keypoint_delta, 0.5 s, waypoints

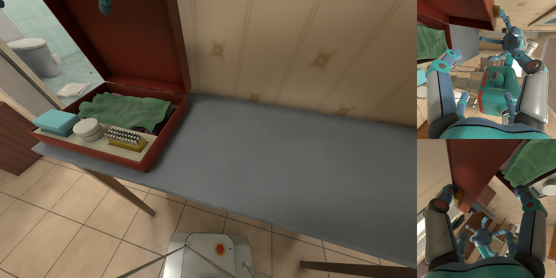R -210 -13 325, -62 70 36, -45 6 -89, 122, tips 0 -68 123, 66 0 124, 0 67 123, -67 0 123. L -357 -13 282, 98 17 -10, 19 -70 68, 110, tips 0 61 123, 61 0 123, 0 -62 123, -62 0 123. Base. Head 2 50. Camera 1070, 0 77 64, 100 0 0

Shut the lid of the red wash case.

R478513419483514477485474487t500503501i500500500m500500501r500500501 L495515475501497503499503497t500500500i500500500m500500500r500500500 B499500500
